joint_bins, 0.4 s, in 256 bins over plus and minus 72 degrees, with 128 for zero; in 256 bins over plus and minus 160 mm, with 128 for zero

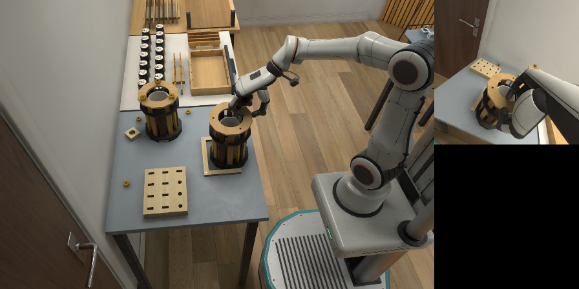R joints 62 0 120 31 64 -101, 402 -316 1049, 5 14 -99, 100 -5 4, 13, tips 26 42 155, 26 90 157, 9 64 89, -15 61 80, -31 59 73. Torso joints 528. Base. Camera 618 544 1950, -8 -63 -77, -99 12 0

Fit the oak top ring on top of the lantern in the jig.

128 129 128 128 128 127 0 128 128 128 128 128 128 128 128 128 128 128 128 128 128 128 128 128 128 128
